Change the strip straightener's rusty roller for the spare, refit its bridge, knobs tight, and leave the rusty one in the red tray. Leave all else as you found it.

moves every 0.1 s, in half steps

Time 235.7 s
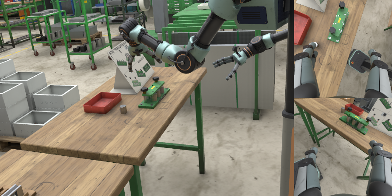C521 R585646691414550490474474593126t500425646i512574647m488574647e698581664 L484614650519586548598484490126t500575645i512426647m488426647e532593576

R501498497 L501498497
E490507
E466522
E438540
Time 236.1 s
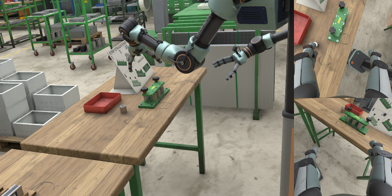C521 R585646691414550490474475593126t500425646i512574647m488574647e698581664 L484614650519586548598484490126t500575645i512426647m488426647e532593576

E420551
E425549
E449533
hold
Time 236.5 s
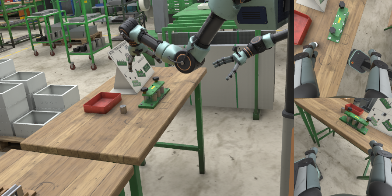C521 R585646691414550490474475593126t500425646i512574647m488574647e698581664 L484614650519586548598484490126t500575645i512426647m488426647e532593576

hold
hold
hold
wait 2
B500499500
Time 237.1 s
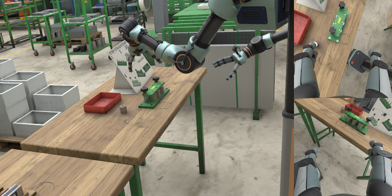C521 R585646691414550490474475593126t500425646i512574647m488574647e698581664 L484614650519586548598484490126t500575645i512426647m488426647e532593576

B503494499
B508486497
B514476494
B520466491
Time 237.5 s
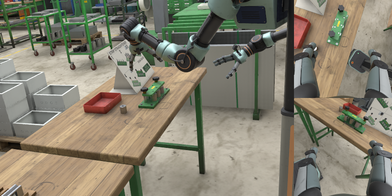C521 R587645697414550491475474593126t500425646i512574647m488574647e700581669 L486614657519585548598484489126t500575645i512426647m488426647e533593583

B525457489
B528451488
B531445487
B533440486
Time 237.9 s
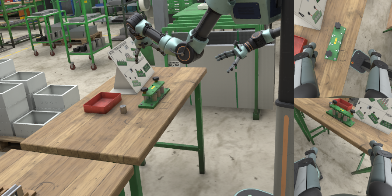C521 R594646724413550494479474594126t500425646i512574647m488574647e706581688 L492614688521586547598484486126t500575645i512426647m488426647e536593608

B534439486
B534439485
B534440485
B532443486
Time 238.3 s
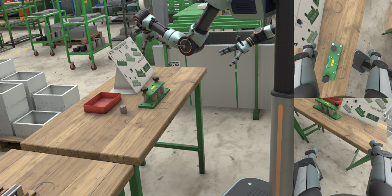C521 R605646753413550497482475595126t500425646i512574647m488574647e714581713 L501614721523586546597484481126t500575645i512426647m488426647e541593640

B530447488
B526454489
B522462491
B516472493
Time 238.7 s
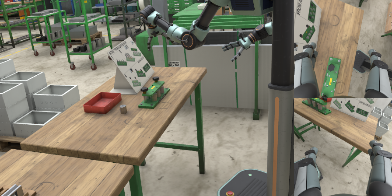C521 R613646775413549500485475596126t500425646i512574647m488574647e722581732 L508614746524586545596484479126t500575645i512426647m488426647e546593665

B511481495
B505492498
hold
hold
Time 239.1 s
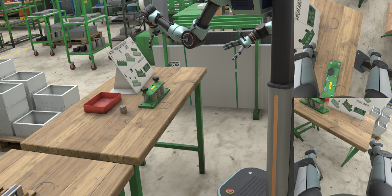C521 R614646778413550500486475596126t500425646i512574647m488574647e724581737 L509614750525586545596484478126t500575645i512426647m488426647e548593671

hold
hold
hold
hold
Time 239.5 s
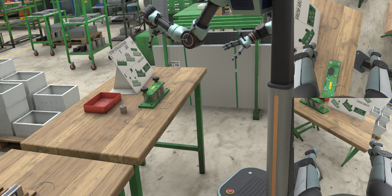C521 R614646778413550500486475596126t500425646i512574647m488574647e723581737 L509614750525586545596484478126t500575645i512426647m488426647e548593671

hold
hold
hold
hold
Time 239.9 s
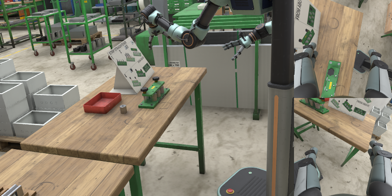C521 R614646778413550500486474596126t500425646i512574647m488574647e723581737 L509614749525586545596484478126t500575645i512426647m488426647e548593671

L493506482498508506500t500493500i500507500m500507500
L485514464498516513500t500488500i500512500m500512500
L473526437496528519500t500489500i500512500m500512500
L464534415494540525500t500491500i500511500m500511500
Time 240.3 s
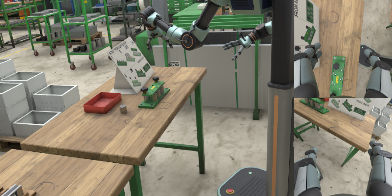C521 R614646778413550500486475596126t500425646i512574647m488574647e723581737 L505618741522589540593493464108t500564646i512438647m488438647e546594667

L455540404493546530500t500493500i500511500m500511500
L454544398490550530500t500494500i500511500m500511500
L454544398488552529500t500494500i500511500m500511500
L456542402488552526500t500494500i500511500m500511500
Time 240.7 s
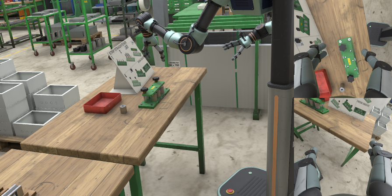C521 R614646778413550500486474596126t500425646i512574647m488574647e723581737 L496628720514595526575507434087t500556646i512451647m488451647e543596654

L456544399486552525500t500493500i500510500m500510500
L454544398486554522500t500492500i500504500m500504500
L456542399484554521500t500491500i500504500m500504500
L456544399484554518500t500491500
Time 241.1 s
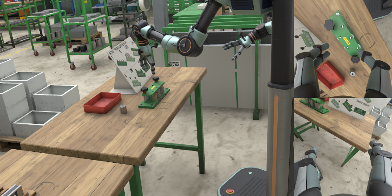C521 R614646778413550500486474596126t500425646i512574647m488574647e723581737 L486637699507599512543508410071t500546646i512458647m488458647e540596641

L459546404482552517500t500496499i500507499m500507499
L462546411483548512500t500501500i500501500m500501500
L474542438488534509500t500497500i500502500m500502500
L485538464494518505500t500497500i500498500m500498500
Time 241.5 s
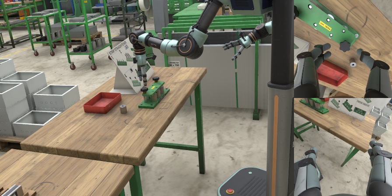C521 R614646778413550500486474596126t500425646i512574647m488574647e723581737 L479647683501600501514501401064t500543646i512461647m488461647e539595631

L495524486496508502500
hold
L500498500499500502500
hold
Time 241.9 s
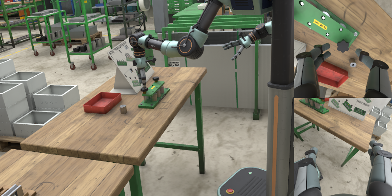C521 R614646778413550500486475596126t500425646i512574647m488574647e723581737 L478649682500600500512500401064t500541646i512460646m488460646e539595632

hold
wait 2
L504496498
hold
hold
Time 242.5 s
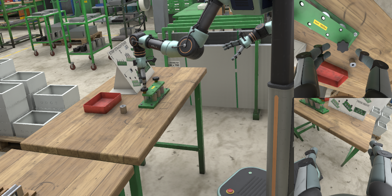C521 R614646778413550500486474596126t500425646i512574647m488574647e723581737 L479648682500600500513500401064t500541646i512460646m488460646e540595631

hold
L501512508
L500526517
L501536516
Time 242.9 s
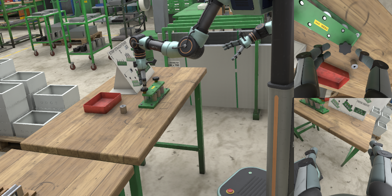C521 R614646778413550500486474596126t500425646i512574647m488574647e723581737 L478652684500600500513500401064t500541646i512460646m488460646e540596634

L501534508
L500524513
L502510524
L515500534
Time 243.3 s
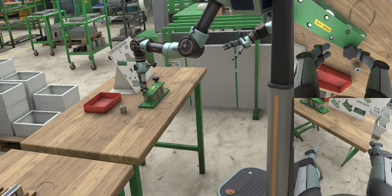C521 R614646778413550500486474596126t500425646i512574647m488574647e723581737 L478656687500600499513499401068t500545646i512460646m488460646e541597638

L530498543
L529498547t500493500
L516498545t500489500
L492496534t500487500
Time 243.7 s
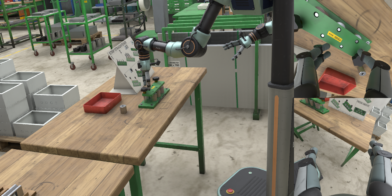C521 R614646778413549500486474596126t500425646i512574647m488574647e723581737 L483656695500600499513499401067t500544646i512460646m488460646e544598644

L471496518t500489499
L457496500
L453498482
L458498466t500502500
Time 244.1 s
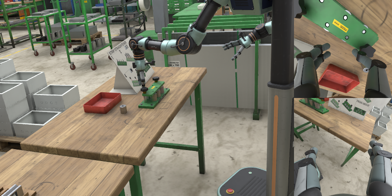C521 R614646778413550500486475596126t500425646i512574647m488574647e723581737 L475656696500600500513500401053t500531644i512460646m488460646e539595648

L468498459t500507501
L487500458t500511502
L508502463t500514502
L530502473t500515502
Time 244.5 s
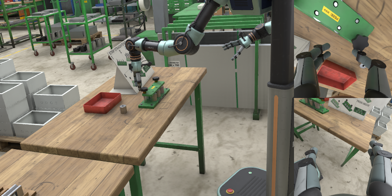C521 R614646778413550500486475596126t500425646i512574647m488574647e723581737 L471656690499600500512500401055t500532645i512460646m488460646e537594644

L548502486t500516501
L565502504t500515501
L574502525t500509500
L548496539t500498500
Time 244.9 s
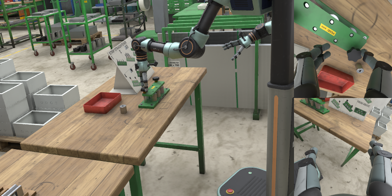C521 R614645777413550500486474596126t500425646i512574647m488574647e723581737 L481656691500600499512500401077t500554645i512460646m488460646e543597641

L523496542t500493500
L495500534t500490500
L474500521t500489500
L459498502t500489500
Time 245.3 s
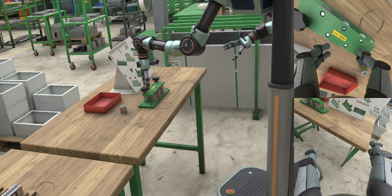C521 R615646778413549500486475596126t500425646i512574647m488574647e723581737 L482656698501600499513499401065t500543645i512460646m488460646e543597647

L448498483t500493500
L448500466t500499501
L461500456t500505501
L482500454t500509502
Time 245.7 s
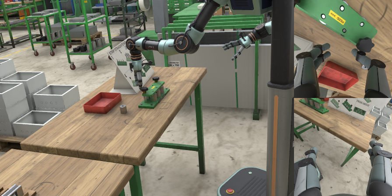C521 R614646778413550500486475596126t500425646i512574647m488574647e723581737 L472655693500600500513500401053t500531644i512460646m488460646e537594647

L506500459t500512501
L530500473t500514501
L547500488t500513501
L561502509t500511500
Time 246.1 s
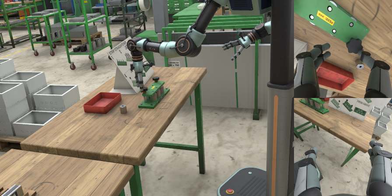C521 R613646777413550500486474596126t500425646i512574647m488574647e723581737 L475656688500600499512499401071t500549646i512460646m488460646e539595641

L560498527
L544496538t500495500
L524498541t500491500
L498498533t500489500
